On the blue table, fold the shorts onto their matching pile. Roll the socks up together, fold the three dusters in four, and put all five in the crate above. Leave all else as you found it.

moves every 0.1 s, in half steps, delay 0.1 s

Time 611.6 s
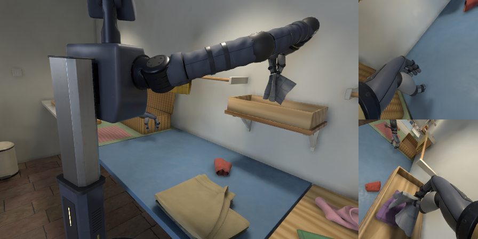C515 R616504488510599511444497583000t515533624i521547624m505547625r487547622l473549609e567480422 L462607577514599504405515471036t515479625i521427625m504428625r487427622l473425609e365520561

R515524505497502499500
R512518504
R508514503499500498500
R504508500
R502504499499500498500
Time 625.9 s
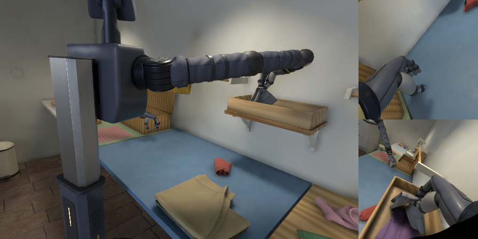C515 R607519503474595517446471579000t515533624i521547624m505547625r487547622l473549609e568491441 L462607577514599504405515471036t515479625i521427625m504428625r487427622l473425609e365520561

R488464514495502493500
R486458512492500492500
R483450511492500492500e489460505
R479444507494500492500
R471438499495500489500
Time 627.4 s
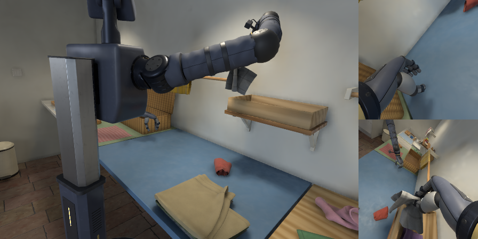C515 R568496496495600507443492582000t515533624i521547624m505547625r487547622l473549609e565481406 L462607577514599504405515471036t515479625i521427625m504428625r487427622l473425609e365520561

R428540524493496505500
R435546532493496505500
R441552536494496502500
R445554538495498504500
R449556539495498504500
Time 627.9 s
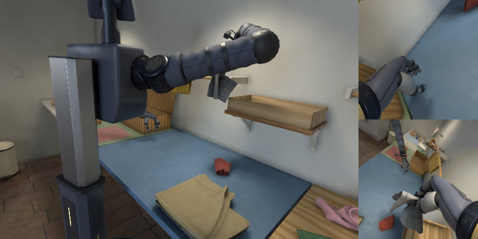C515 R550509504492600500440495580000t515533624i521547624m505547625r487547622l473549609e566480411 L462607577514599504405515471036t515479625i521427625m504428625r487427622l473425609e365520561

R452560540495496504500
R453562539495496504500
R457564537495498504500
R460568534493498505500e502498547
R463570531492498508500e503502549
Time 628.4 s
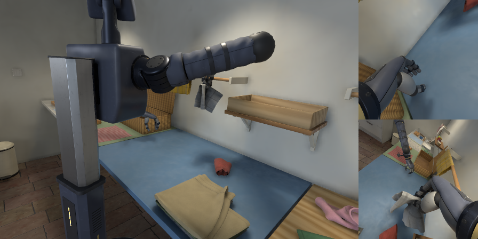C515 R536526514488599494438497578000t515533624i521547624m505547625r487547622l473549609e567479423 L462607577514599504405515471036t515479625i521427625m504428625r487427622l473425609e365520561

R467572529492498508500e504510550
R468576527492496508500e504516550
R469578524492496508500
R472578521492498508500
R475578517492498508500
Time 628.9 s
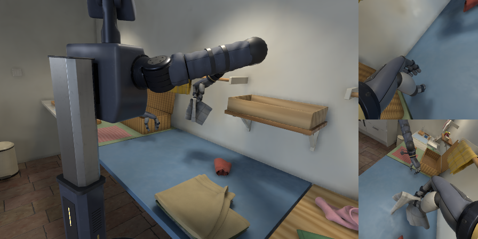C515 R527547521481597485436499577000t515533624i521547624m505547625r487547622l473549609e568484437 L462607577514599504405515471036t515479625i521427625m504428625r487427622l473425609e365520561

R478580514492498508500
R481580512492498508500
R485578511492498508500
R487574510492498506500
R490568506493500503500
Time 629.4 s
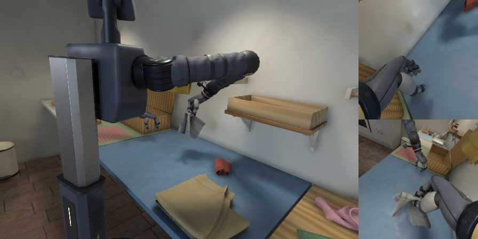C515 R521569525475594477434501575000t515533624i521547624m505547625r487547622l473549609e567495450 L462607577514599504405515471036t515479625i521427625m504428625r487427622l473425609e365520561

R493562505493500503500
R494556502493500505500
R494552502493500505500
R497546503493500503500
R499540503494498502500
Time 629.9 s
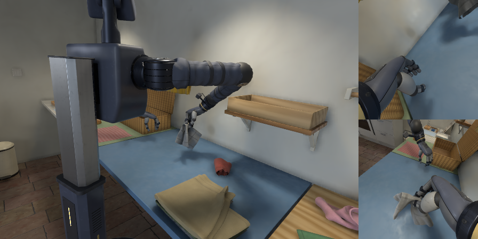C515 R519585526471591469434504575000t515533624i521547624m505547625r487547622l473549609e565505457 L462607577514599504405515471036t515479625i521427625m504428625r487427622l473425609e365520561

R496532502496498502500
R498528501496500502500
R498522501
R498514501
R500506500500500500500
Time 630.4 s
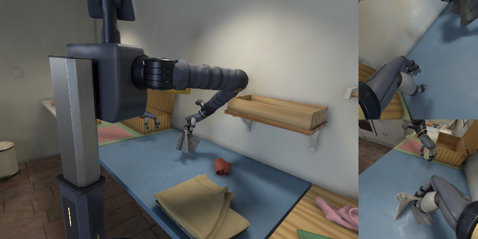C515 R519593526470589466433505574000t515533624i521547624m505547625r487547622l473549609e564510460 L462607577514599504405515471036t515479625i521427625m504428625r487427622l473425609e365520561

hold
R500500500
hold
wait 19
R497502499498500501500
R494504496
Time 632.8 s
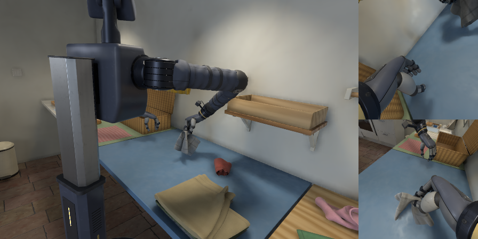C515 R519594526470589466433506574000t515533624i521547624m505547625r487547622l473549609e563510460 L462607577514599504405515471036t515479625i521427625m504428625r487427622l473425609e365520561

R491508495
R487510495
R484512494
R480516493
R475518493
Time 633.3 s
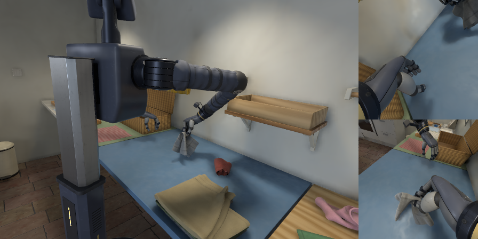C515 R516596525470589466433506574000t515533624i521547624m505547625r487547622l473549609e563512460 L462607577514599504405515471036t515479625i521427625m504428625r487427622l473425609e365520561

R474520494499500498500
R473518498
R471516503499500498500
R472516510497500497500
R473514518497500497500
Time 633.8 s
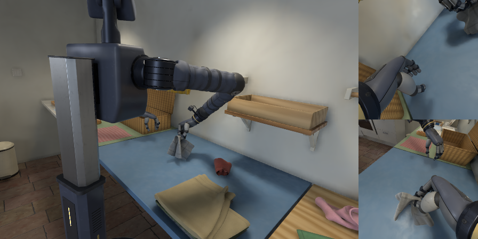C515 R508602524471589464433508574000t515533624i521547624m505547625r487547622l473549609e561513465 L462607577514599504405515471036t515479625i521427625m504428625r487427622l473425609e365520561

R476512521496500495500
R477510523496500495500
R478508525497500497500
R478510525497500497500
R478512525
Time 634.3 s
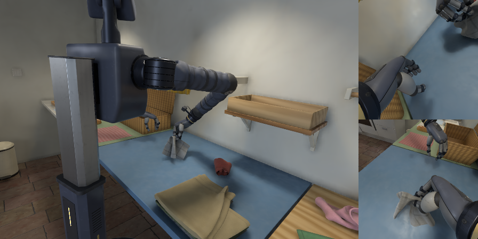C515 R502605530474588461433513573000t515533624i521547624m505547625r487547622l473549609e555514474 L462607577514599504405515471036t515479625i521427625m504428625r487427622l473425609e365520561

R477514523497500497500
R477514523
R480514524498500496500
R481516521498500496500
R482520519
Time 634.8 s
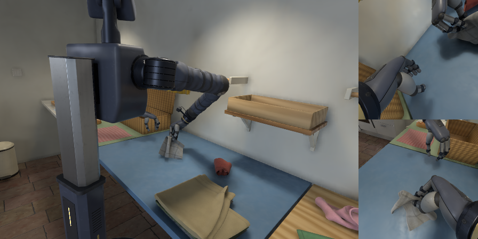C515 R496609537476588458434517573000t515533624i521547624m505547625r487547622l473549609e548518482 L462607577514599504405515471036t515479625i521427625m504428625r487427622l473425609e365520561

R484522518
R485520517
R486518514
R488516512
R491512510
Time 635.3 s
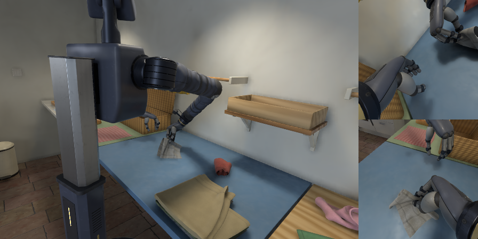C515 R492614541477588458434517573000t515533624i521547624m505547625r487547622l473549609e543522485 L462607577514599504405515471036t515479625i521427625m504428625r487427622l473425609e365520561

R494510507
R496508506
R497506503
R498504501
hold
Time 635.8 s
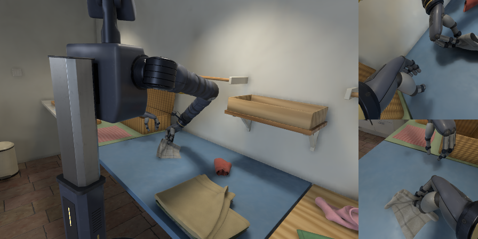C515 R490617543477588458434517573000t515533624i521547624m505547625r487547622l473549609e540525487 L462607577514599504405515471036t515479625i521427625m504428625r487427622l473425609e365520561

R500500500
hold
hold
Re504512494
Re508526484
Re509534479
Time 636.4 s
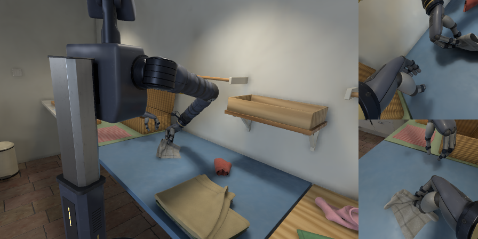C515 R490617543477588458434517573000t515533624i521547624m505547625r487547622l473549609e541528485 L462607577514599504405515471036t515479625i521427625m504428625r487427622l473425609e365520561

Re507536480
Re504540479
Re501542478
Re498540479
Re494542481
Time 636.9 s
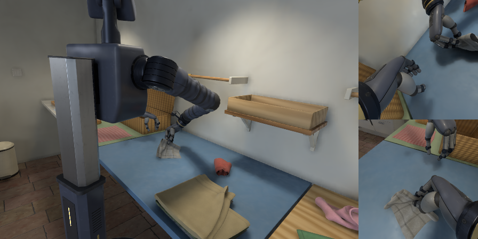C515 R490617543477588458434517573000t515533624i521547624m505547625r487547622l473549609e542538479 L462607577514599504405515471036t515479625i521427625m504428625r487427622l473425609e365520561

Re491542480
Re488542481
Re486542482
R498500501499502498500e490530487
R498502501501504497500
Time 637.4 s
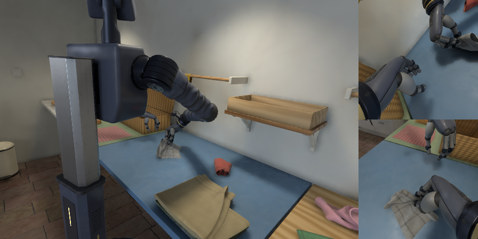C515 R490617543477588458434518573000t515533624i521547624m505547625r487547622l473549609e539549474 L462607577514599504405515471036t515479625i521427625m504428625r487427622l473425609e365520561

R500504504504508494500
R500506504507510491500
R496506506509512490500
R497508508509514490500
R499510507511516489500
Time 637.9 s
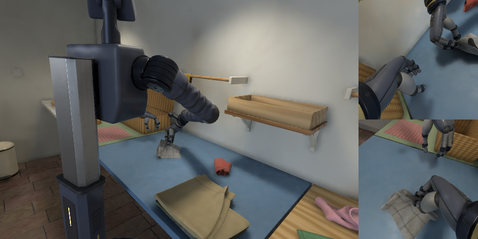C515 R490619545480592466444518581000t515533624i521547624m505547625r487547622l473549609e541549472 L462607577514599504405515471036t515479625i521427625m504428625r487427622l473425609e365520561

R496510506511514489500e492532475
R492510508511512489500e458580457
R498512505509514490500e436596451
R503512503508514488500e435580458
R504514505508514488500e434566467
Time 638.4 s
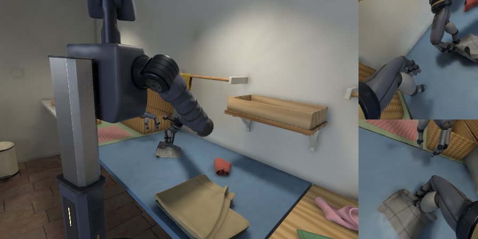C515 R489621547485596476455515588000t515533624i521547624m505547625r487547622l473549609e534562464 L462607577514599504405515471036t515479625i521427625m504428625r487427622l473425609e365520561

R500516506508514488500e432556472
R500516506509514485500e436546477
R500516506509514485500e441536479
R498514505508512488500e450528484
R497510503505508491500e458520487
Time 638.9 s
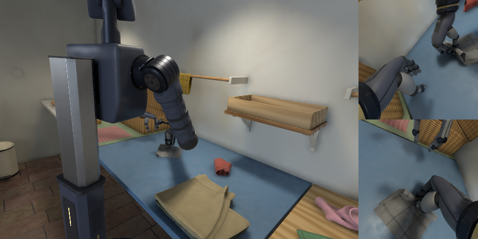C515 R490626550495599486471512595000t515533624i521547624m505547625r487547622l473549609e515577456 L462607577514599504405515471036t515479625i521427625m504428625r487427622l473425609e365520561

R501508502504506494500e470514491
R500506500502504495500e482508494
R500502500501502497500
R500500500
hold
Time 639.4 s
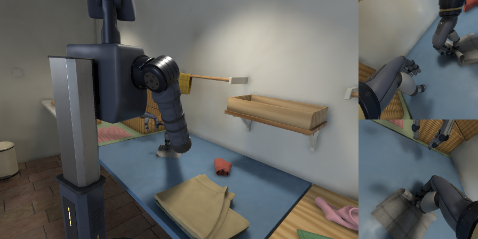C515 R490627550498599488474511596000t515533624i521547624m505547625r487547622l473549609e510579454 L462607577514599504405515471036t515479625i521427625m504428625r487427622l473425609e365520561

hold
R500498500t503528489i498485492m500492495r500501500l499501500
R498496501502500499500t502516495i500499499m499503499r499509501l499505500
R499496503502498499500t500497500i500517502m499516500r499521501l497519501
R499496503502498499500t500485501i500524501m499525501r499524501l499524501
R499494503502498499500t500481502i499523500m500521500r501516499l500518500
R499494503502498499500t500486501i500515499m500514500r501509499l501509499
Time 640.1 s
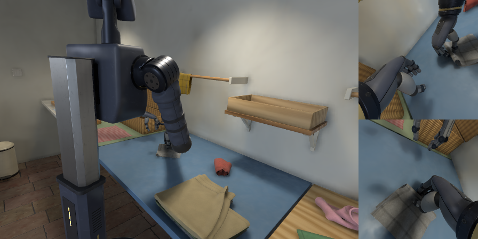C515 R490626551498599489473510596022t515528624i521565626m504566626r486568623l471569611e510579455 L462607577514599504405515471036t515479625i521427625m504428625r487427622l473425609e365520561

Rt500495500i500506499r501504499l501506499
R501496502502500499500i500501500r500503500
R501490502504498498500
R501482502506496498500
R503478503
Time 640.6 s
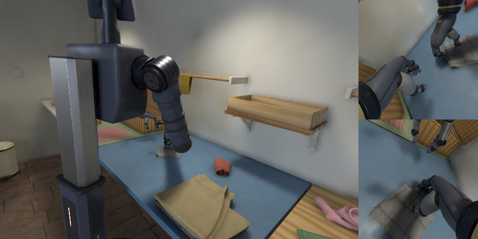C515 R490624551500600492472508596041t515519624i521574626m504575625r487574622l472577609e511579454 L462607577514599504405515471036t515479625i521427625m504428625r487427622l473425609e365520561

R505474502
R507474501
R507476501
R507482501
R504490500
